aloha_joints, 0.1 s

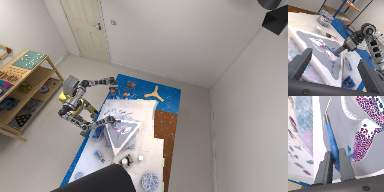R joints 80 13 -47 53 -115 104 7, 597 -109 986, 7 23 -97, 43 -89 -18, 13. L joints 51 44 -12 109 -89 69 13, 505 170 1167, 55 -79 -26, -68 -61 41, 86. Torso joints 366. Base. Camera 986 -613 2489, -9 55 -83, 96 27 7
[0.893, 0.776, -0.204, 1.906, -1.559, 1.196, 0.225, 0.78, 1.391, 0.220, -0.823, 0.927, -2.003, 1.814, 0.129, 0.12, 0.366, 0.000, 0.000, 0.000]

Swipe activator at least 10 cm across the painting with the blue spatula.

[0.806, 0.798, -0.153, 1.935, -1.511, 1.174, 0.327, 0.75, 1.381, 0.185, -0.756, 0.918, -1.908, 1.841, 0.189, 0.09, 0.366, 0.000, 0.000, 0.000]
